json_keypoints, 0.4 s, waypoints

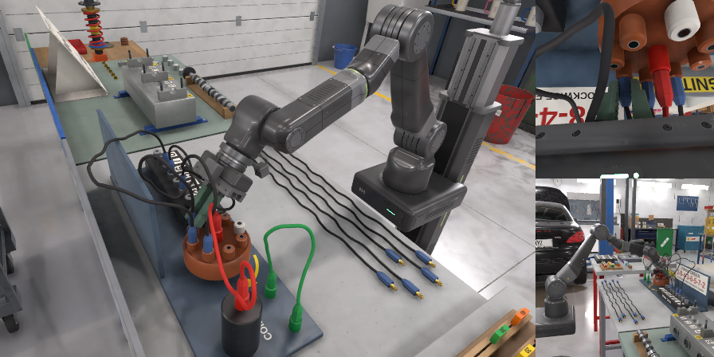R 830 70 126, 65 11 -75, -17 98 -1, 14. Base. Camera 1021 575 590, -47 -68 -57, -84 53 6
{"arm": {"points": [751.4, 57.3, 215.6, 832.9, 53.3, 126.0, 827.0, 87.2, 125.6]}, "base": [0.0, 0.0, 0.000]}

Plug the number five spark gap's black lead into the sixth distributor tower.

{"arm": {"points": [749.1, 56.9, 219.1, 831.9, 45.5, 129.5, 823.3, 94.2, 129.0]}, "base": [-0.1, 0.2, 0.000]}
